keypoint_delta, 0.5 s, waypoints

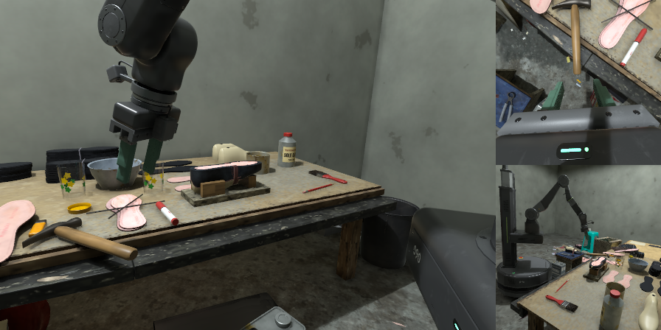R -191 137 489, -29 95 13, 36 -1 93, 53. Camera 319, 1 24 97, 100 -3 0

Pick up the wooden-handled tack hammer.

R411557533465485518471486515
